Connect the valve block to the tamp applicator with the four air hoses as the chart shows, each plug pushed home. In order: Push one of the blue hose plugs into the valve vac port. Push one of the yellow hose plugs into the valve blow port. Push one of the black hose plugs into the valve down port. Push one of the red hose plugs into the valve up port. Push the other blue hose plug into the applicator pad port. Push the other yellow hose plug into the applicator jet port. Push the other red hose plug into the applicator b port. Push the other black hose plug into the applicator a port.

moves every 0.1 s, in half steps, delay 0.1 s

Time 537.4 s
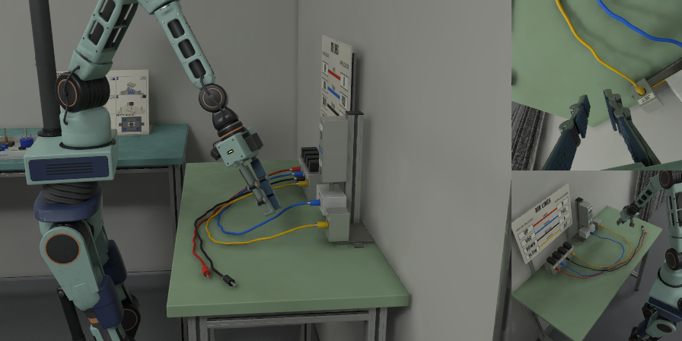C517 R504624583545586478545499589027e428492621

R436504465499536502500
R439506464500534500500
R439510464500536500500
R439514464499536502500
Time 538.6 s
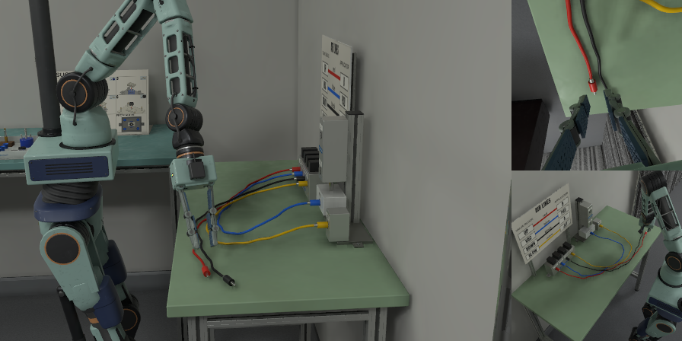C517 R468637559516587453595500530027e442499635

R502520488500506500500
hold
hold
hold
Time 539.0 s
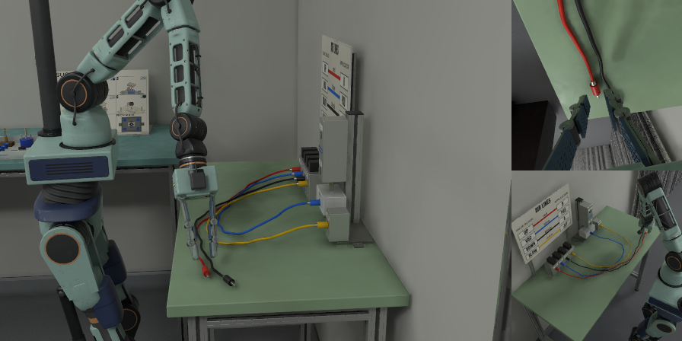C517 R468641557514587452596500526027e447504633

R504508482
R506518467499502502500
R507524459499504502500
R509524463
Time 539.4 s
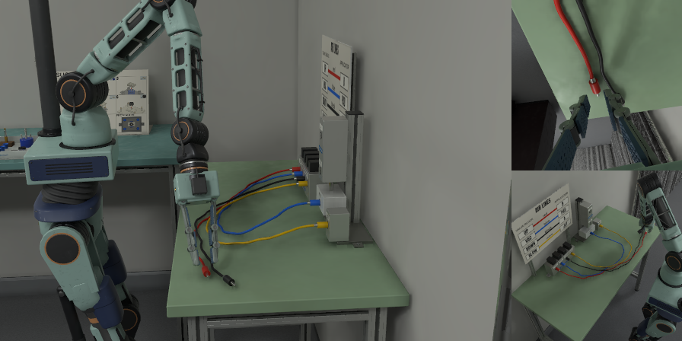C517 R469643553512587451597501525027e448506631

R505522478
R501520496
R496512512
R494506523
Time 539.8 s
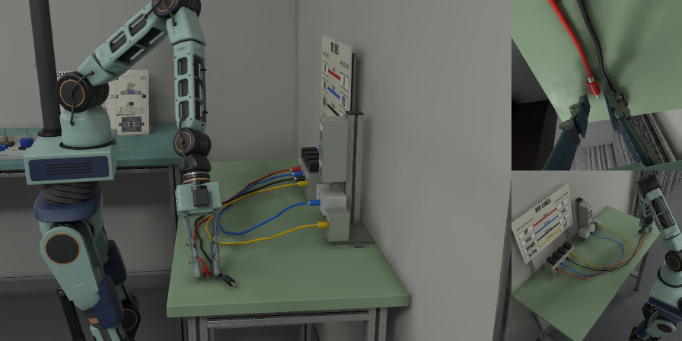C517 R470648549512586451597500525027e451511626

R492500527
R495500526
R494504523
R495506519
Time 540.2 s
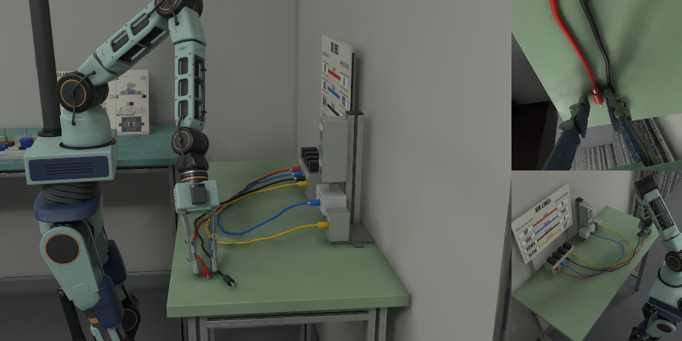C517 R468648555512586451597500525027e452511630

hold
R498506506
hold
R500504503502502501490
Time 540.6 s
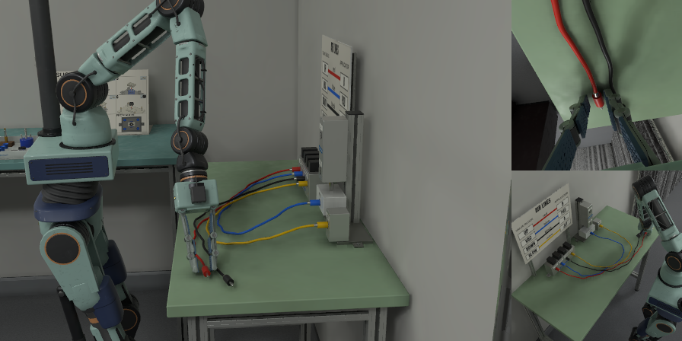C517 R468649556513586450597500525027e453511632

R500504503502502501490
R500504503502500501490
R496504499502500501480
R496504499
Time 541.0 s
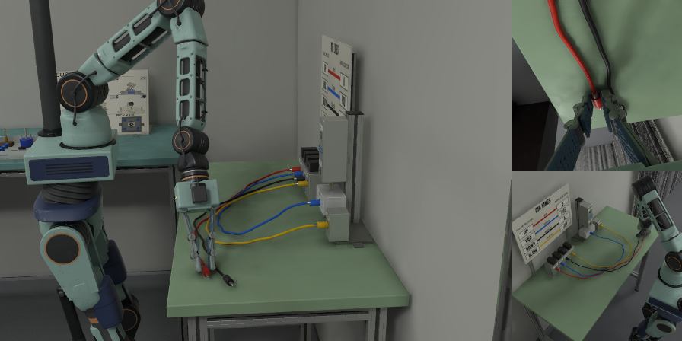C517 R468649557512586451597500525016e453511633

hold
hold
hold
hold
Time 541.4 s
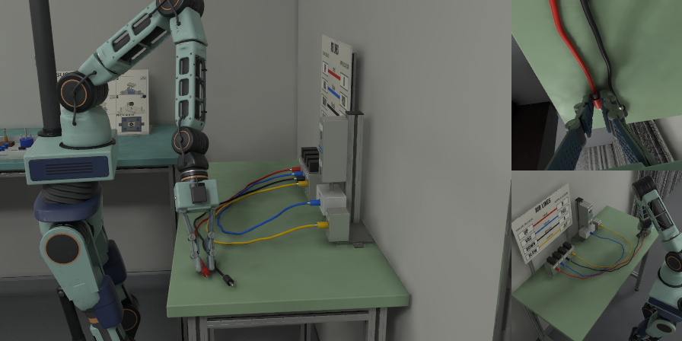C517 R468649557512586451597500525014e453511632

hold
R499486502502496501500
R501464506502492501500
R512440517500482500500
R521430535500472500500
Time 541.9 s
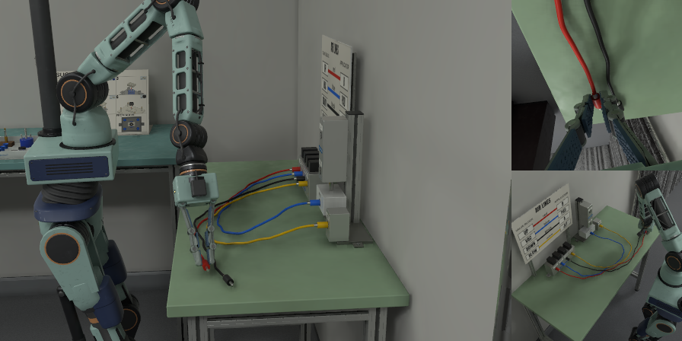C517 R468643558514587452596501529014e450507632

R531432548500466500500
R537438557500464500500
R540444562500464500500
R542444564500464500500
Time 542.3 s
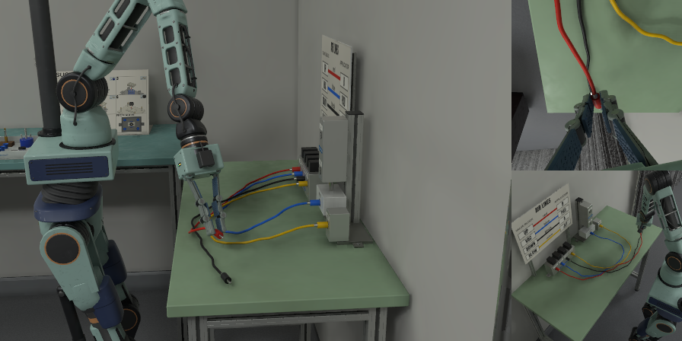C517 R475629569526586457585500552014e437494637

R540448562502464501500
R542452564502462501500
R543458565500462500500
R543466568501462498500
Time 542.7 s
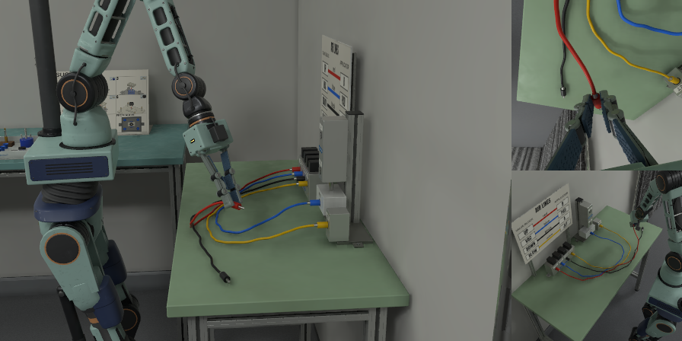C517 R484618582536587466567501574014e423485640

R545474572503462500500
R545480572502464501500
R550486575500462500500
R550496578501462498500
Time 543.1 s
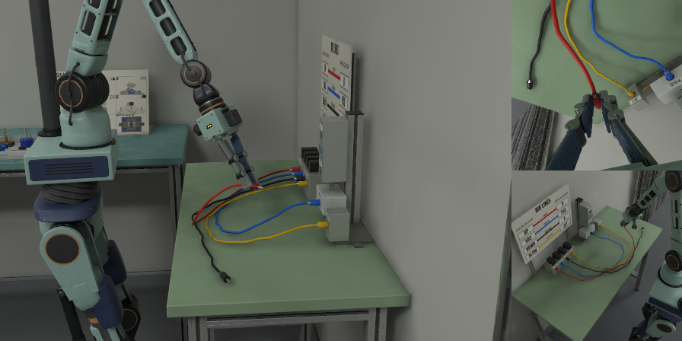C517 R494612598544587477544501590014e415482637

R550502575503464500500
R550506578502464501500
R553506578500462500500
R556506575501464498500
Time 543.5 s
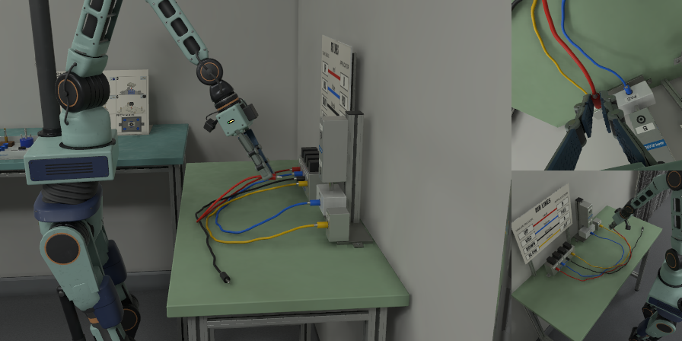C517 R505612615548587490518501598014e416483632

R562506560503470500500
R569504542503476500500
R561502523501482498500
R545500510501490498500
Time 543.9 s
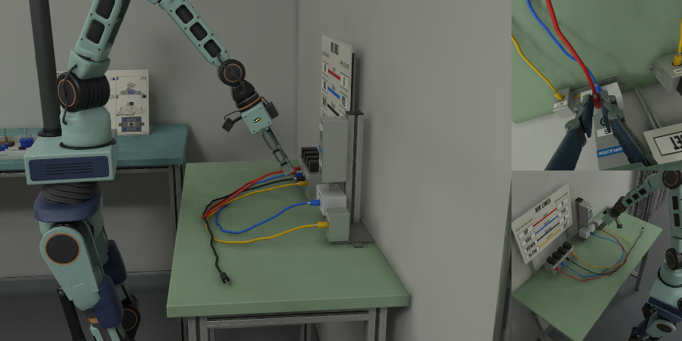C517 R519613627549587502496500600014e422488625

R526500503
hold
R500500500498500499500
hold
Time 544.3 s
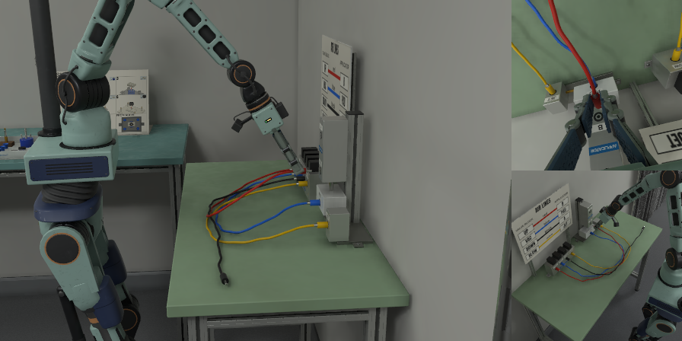C517 R524613627550587503494500600014e426491622

hold
hold
hold
R499500502
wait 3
R509500495
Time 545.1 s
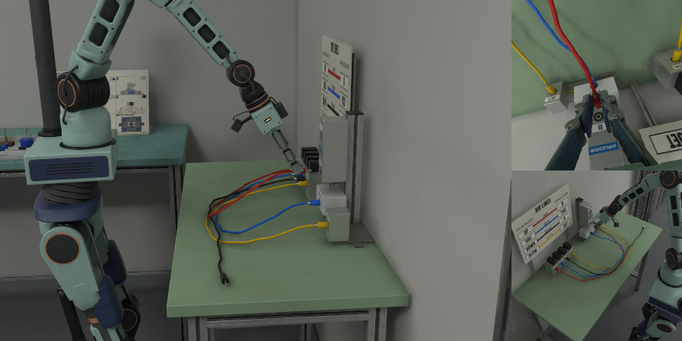C517 R524613627550587503494501600014e426491623

R517500488
R520500491503500500500e508512473
R518498494e507512478
R518498496
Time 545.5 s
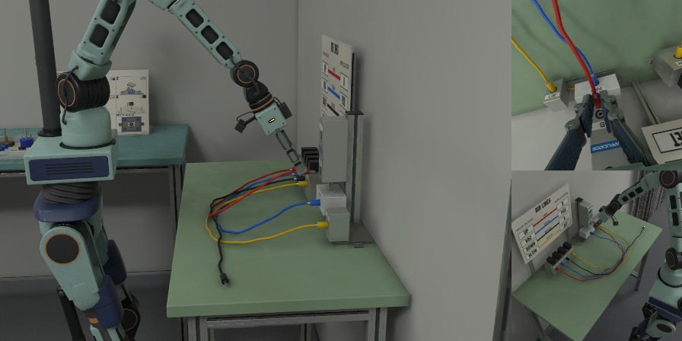C517 R526613626550587503494500600014e427492620

R516500500
R516500502
R514500501
hold
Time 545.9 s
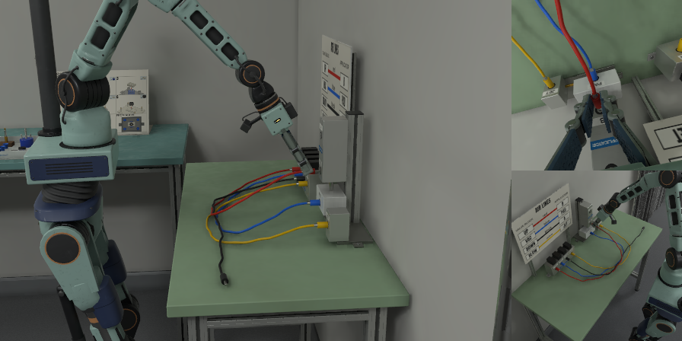C517 R530613625550587504494499600014e429494619

hold
hold
hold
R506500502
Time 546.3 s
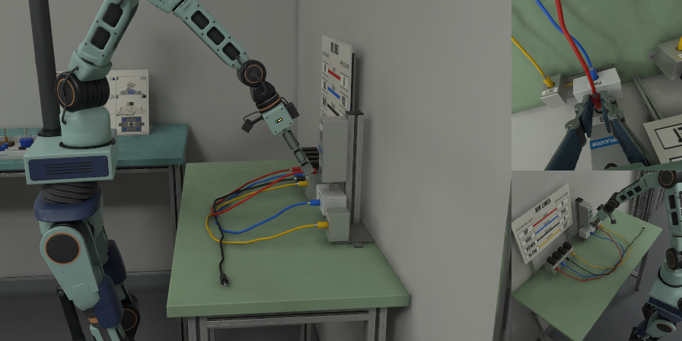C517 R530613625550587504494499600014e430494619

R509500502
R516500502500498497500
R522498502
R523498503500500497500
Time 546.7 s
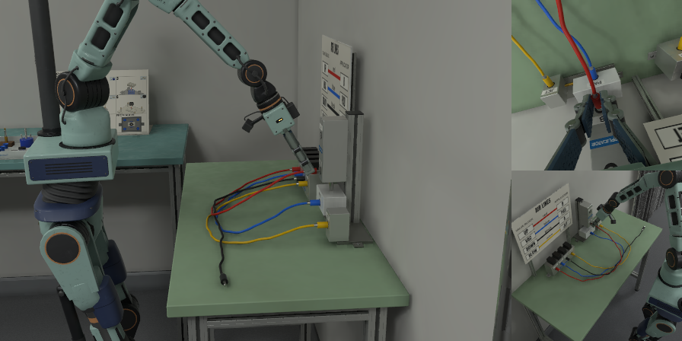C517 R531613625550587504493500600014e430495618

R528498504
R533498503501500493500
R533498503
hold
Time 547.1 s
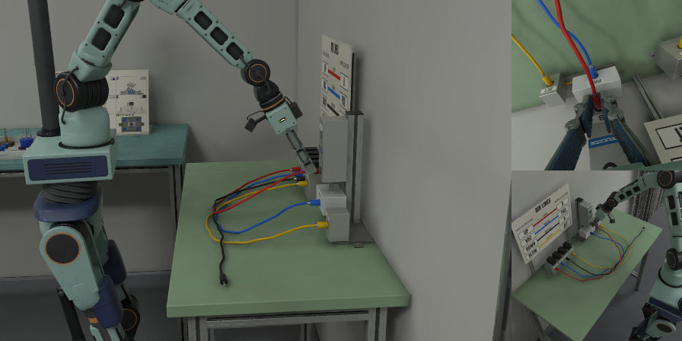C517 R532613625549587503494500600014e432496619

hold
R533496503
R535494505
R529496505
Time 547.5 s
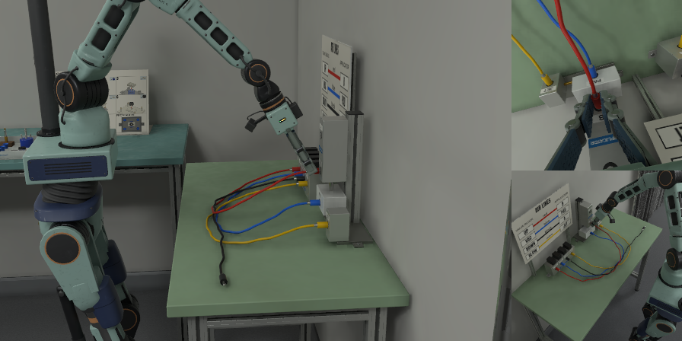C517 R533613625550587504494500600014e432496618

R528496504
hold
hold
R520498503
R512500502499500494500
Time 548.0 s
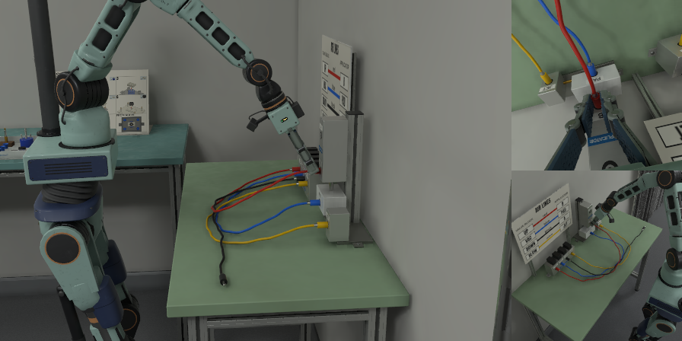C517 R533613625549587503494500600014e432496618

R503500502500500497500
R496502502
hold
R496502502
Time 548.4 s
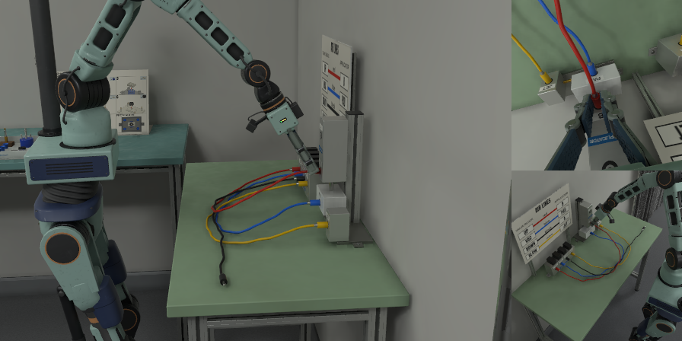C517 R533613625551586503494500600014e431495619

R496502502500498503500
hold
hold
R500500500500500500500
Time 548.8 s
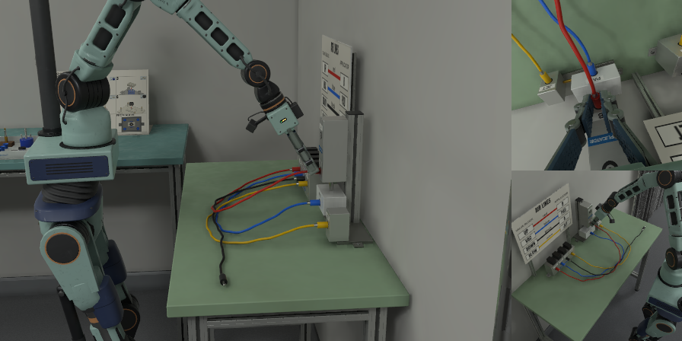C517 R533613625550586504493500600014e431495619

hold
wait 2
R499500502500500500513
hold
hold
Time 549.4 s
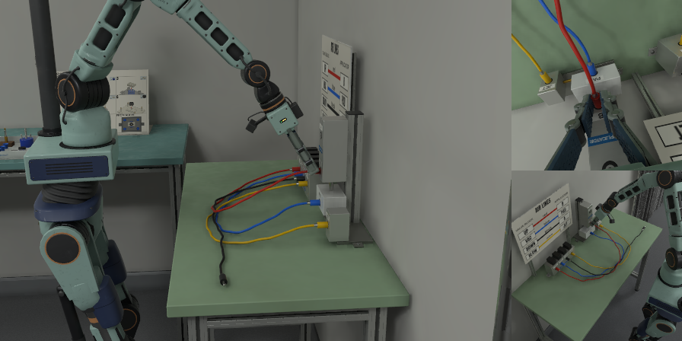C517 R533613626550586503493500600017e431495619

hold
R500498497
R491488498500502500500
R478476498499506502500
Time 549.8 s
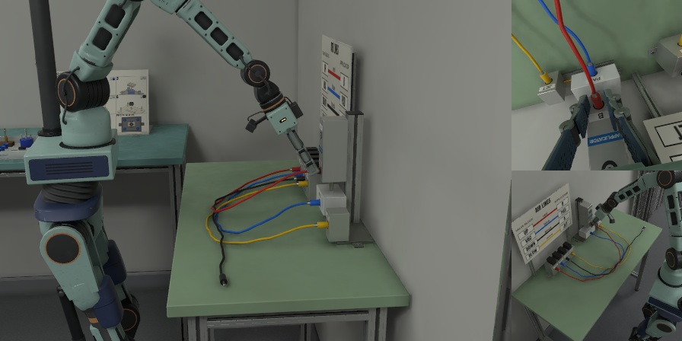C517 R533613625550586503494500600027e431495619

R463462491500514503500
R451450479502522501500
R445458457500528500500
R446478439500532500500
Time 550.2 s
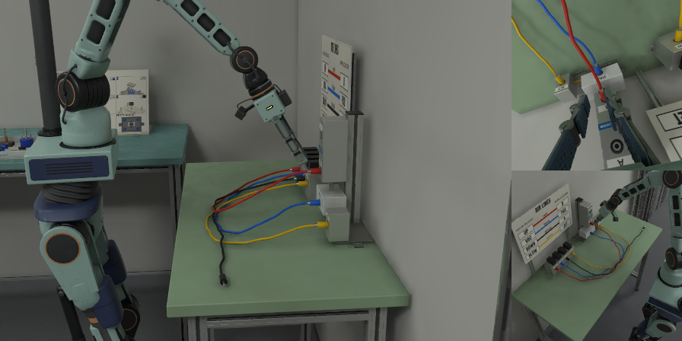C517 R524604622550587497506500600027e423488624

R452494432500536500500
R453498424500536500500
R450500425499536502500
R450506425499536502500
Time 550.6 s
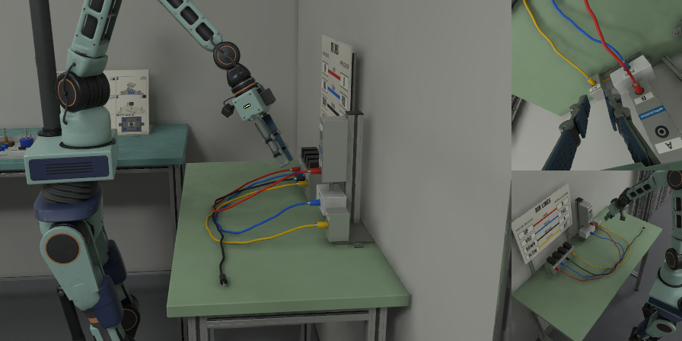C517 R513602607548586485531499595027e416483630

R453512427500536500500
R455516428500536500500
R455522431499536502500
R457528432499536502500
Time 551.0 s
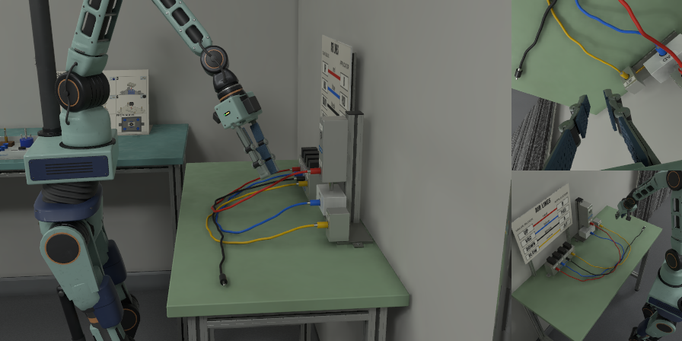C517 R503605591542587473556499583027e415482633

R458534434499536502500
R458538434499536502500
R458544434500536500500
R461546436498536499500
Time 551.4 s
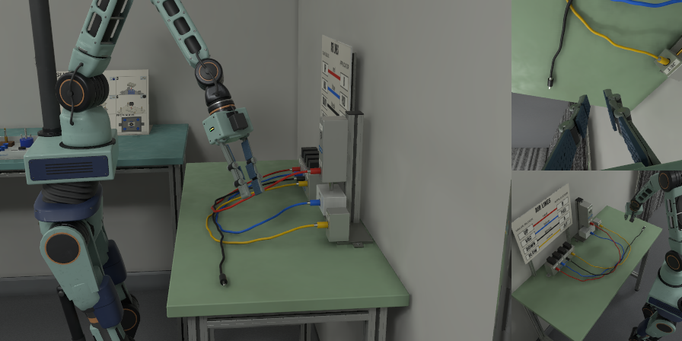C517 R494613576532587463576500565027e422485636

R460548438499536502500
R463548440499534502500
R458552436500536500500
R462554439498536499500
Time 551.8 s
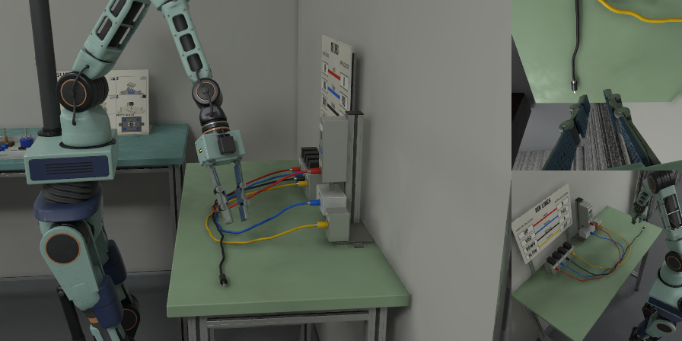C517 R485624563521587456591500543027e434492636

R470558441497534500500
R481562447499530502500
R488554457500524500500
R496540473500514500500
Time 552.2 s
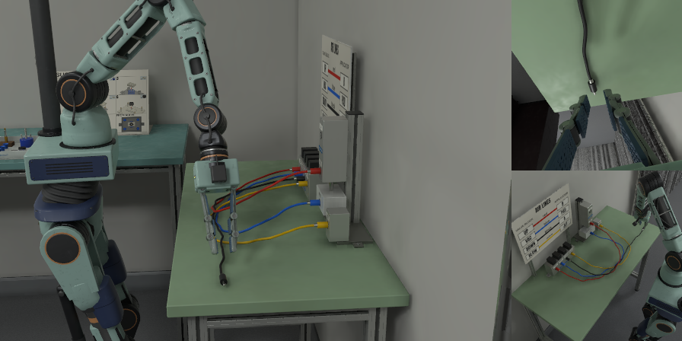C517 R479637550509587451598500519027e447504631

R499522489498506499500
R500508497
R500500500500500500500
hold
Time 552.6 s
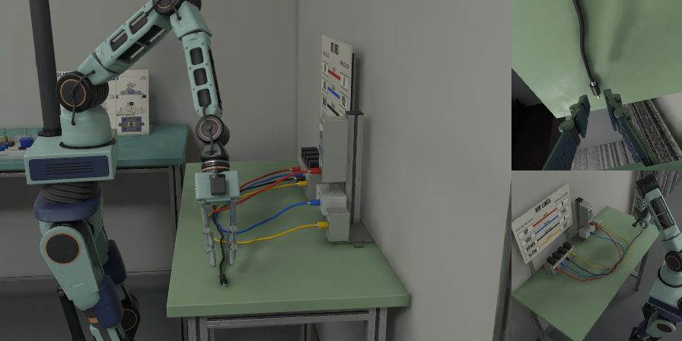C517 R479641548507587451599500514027e451509629

hold
R501514498
R501528496497498500500
R501532496
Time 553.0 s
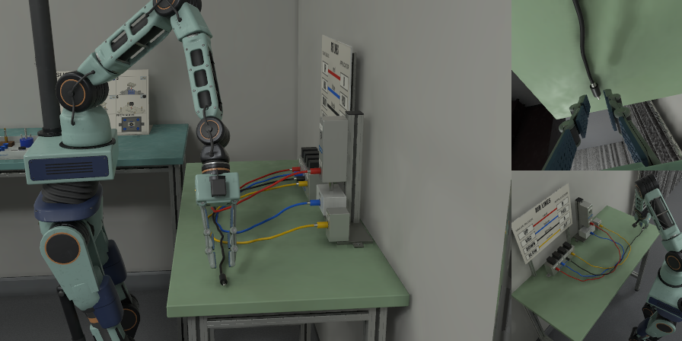C517 R479643547507587451599500514027e451510629

R501526498
R503520500
R502518501
hold
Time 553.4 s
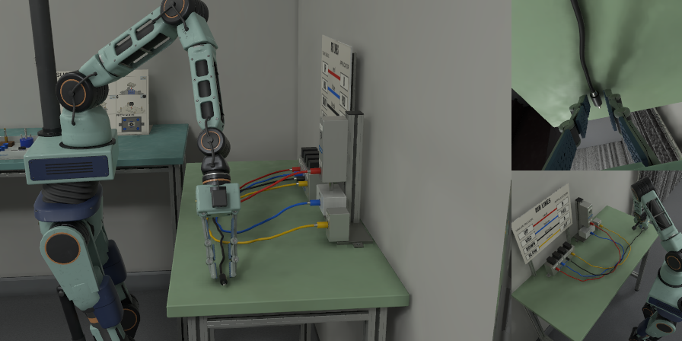C517 R479648547507586450599500515027e455515629

R499504502
hold
R499504502502500501490
R499504502502500501490
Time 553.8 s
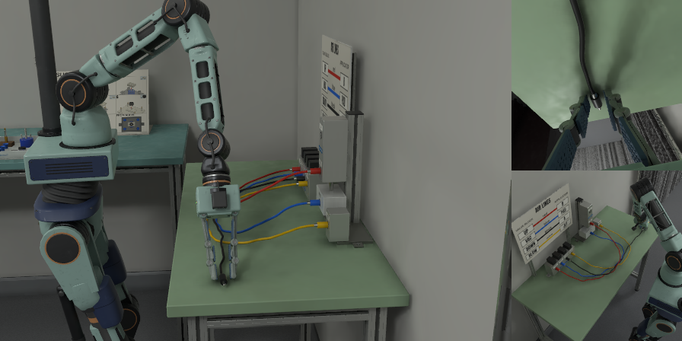C517 R479649547508586450599500515027e456516629

R499504502500500500490
R497504500500500500479
hold
hold
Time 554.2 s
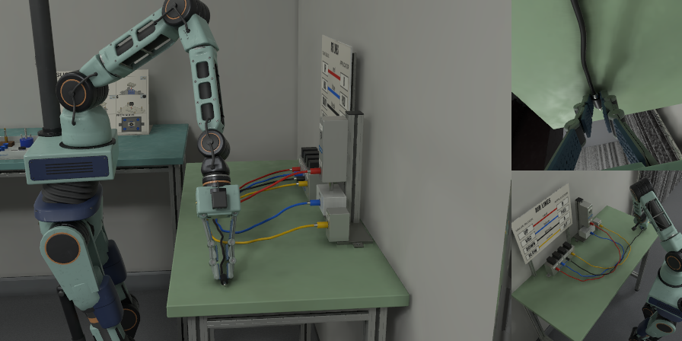C517 R479649547508586450599500515015e456516630

hold
hold
hold
hold
R500486500502496501500
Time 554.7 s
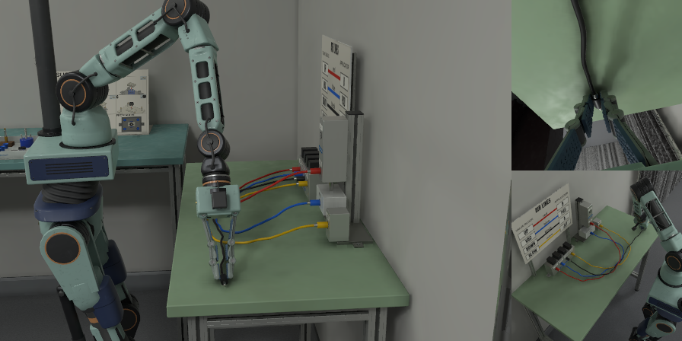C517 R479649547508586450599500515014e456516629

R500464503502492501500
R504438514500484500500
R512420527500476500500
R516416541500470500500
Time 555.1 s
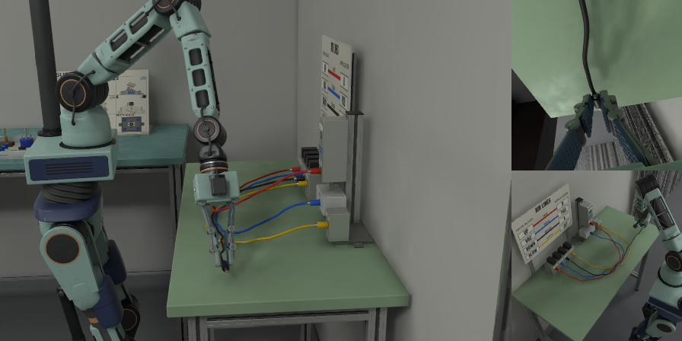C517 R480639549512586451597500524014e451509630

R520414552502464501500
R524416557502464501500
R525414555502464501500e403432497
R524418557502464501500e399442489
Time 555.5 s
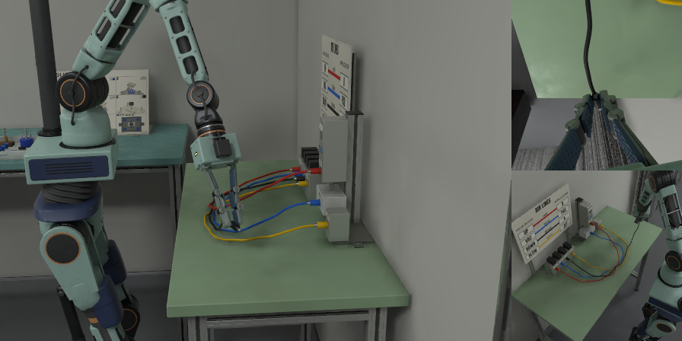C517 R485620561524586456587500549014e434493633

R525420558500464500500e400452487
R527424560500464500500e411464490
R527428562502464501500
R529438566503462500500
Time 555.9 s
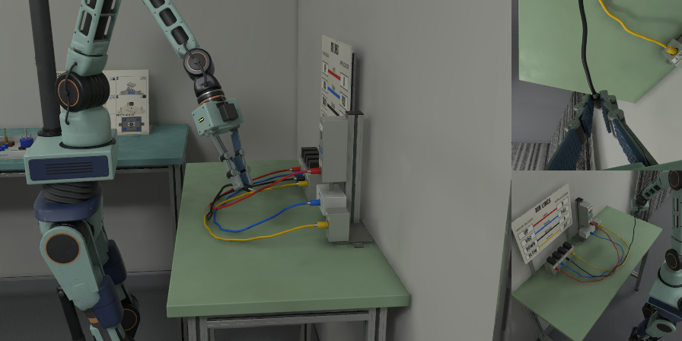C517 R490603573535586463571501570014e414482632

R531446570503462500500
R533454574502464501500
R536464580502464501500
R538476584503464500500
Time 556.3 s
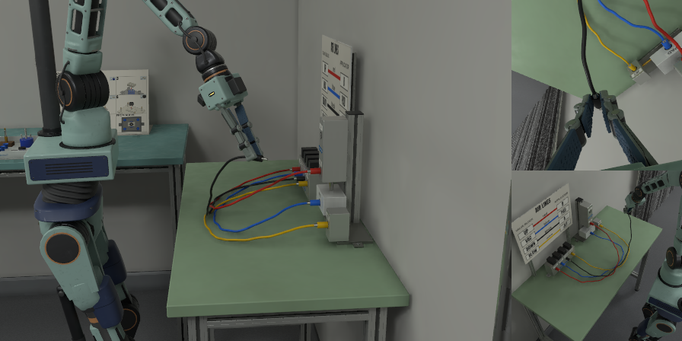C517 R497591589543587474549501587014e402478634

R539484587503462500500
R540494591501462498500
R544502593501464498500
R545506594500464500500
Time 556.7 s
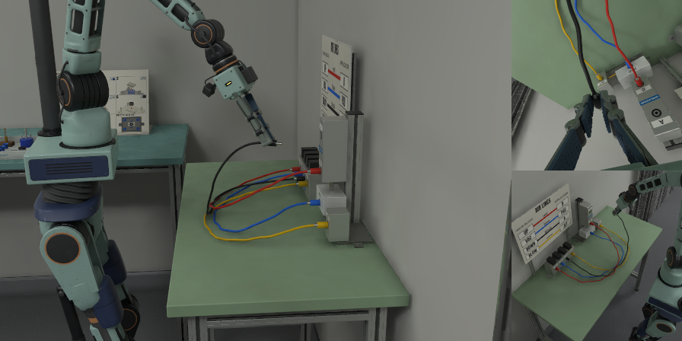C517 R505588608549587488523501597014e401478635

R549506587502466501500
R556506568503472500500
R562504544501478498500
R557502525500484500500
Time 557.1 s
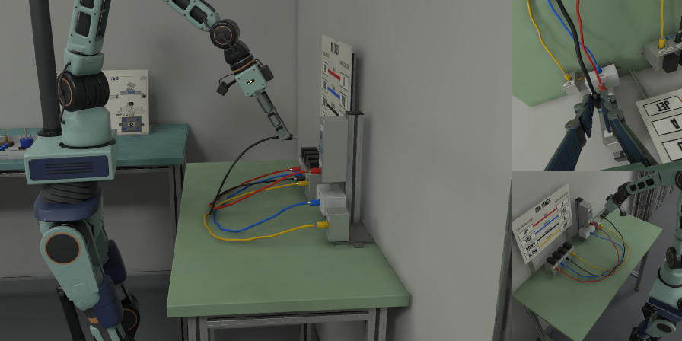C517 R516590625550587499500500600014e407480632

R545500510500490500500
R524500501
hold
hold
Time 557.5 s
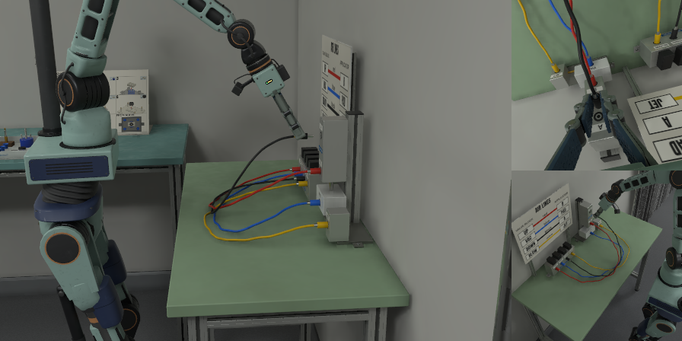C517 R525590627549587503494500600014e414483628

hold
hold
R508500493
R514498488501498498500
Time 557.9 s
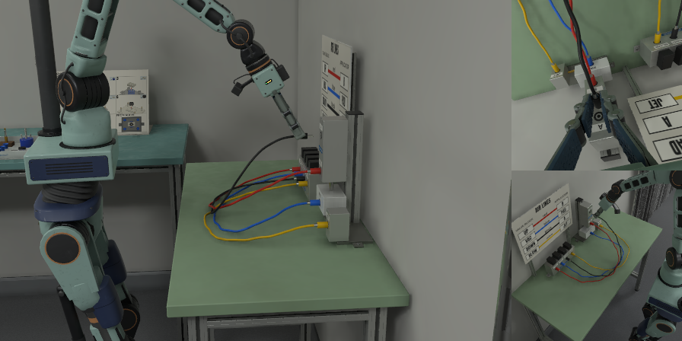C517 R525590627550587503494500600014e414483628

R517498491
R518498494
R516498500e510508490
R513500500
